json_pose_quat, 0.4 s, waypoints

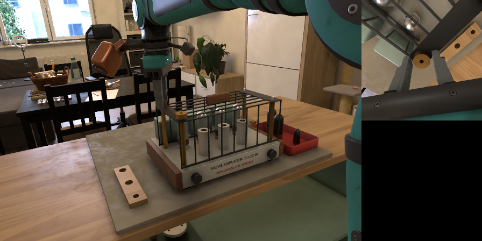R 643 -267 215, 0 0 -100, -54 84 0, 34. Camera 146 177 399, 65 -67 -35, -73 -68 -6
{"arm": {"position": [0.643, -0.267, 0.215], "rotation": [0.001, 0.280, -0.960, 0.002], "gripper": 0.034}}

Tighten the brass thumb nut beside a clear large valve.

{"arm": {"position": [0.642, -0.267, 0.214], "rotation": [0.000, 0.733, -0.681, 0.000]}}
